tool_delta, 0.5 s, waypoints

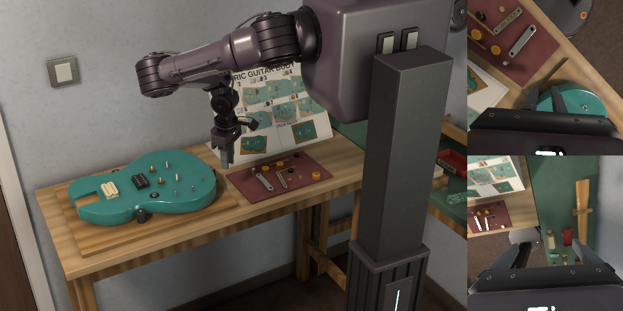R 488 636 1672, 0 100 0, 93 0 37, 110. L -50 935 1479, 0 100 0, -44 0 -90, 25. Base. Camera 1045, -2 52 85, 100 3 0

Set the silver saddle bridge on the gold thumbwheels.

R500500500 L581438522500501377500 B500500500
